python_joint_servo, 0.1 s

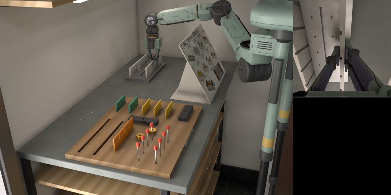R joints 48 121 -113 75 -55 80 95, 810 -146 59, 0 -3 -100, -98 -20 1, 8. Torso joints 616. Base. Camera -135 1394 690, 49 -76 -42, -85 -53 -3
arm.servo_j([0.841, 2.119, -1.975, 1.304, -0.952, 1.396, 1.657])
arm.gripper.move(0.008)
torso.move(0.616)
base.move(0.000, 0.000, 0.000)

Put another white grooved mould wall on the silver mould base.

arm.servo_j([0.859, 2.083, -1.924, 1.315, -1.005, 1.414, 1.684])
arm.gripper.move(0.000)
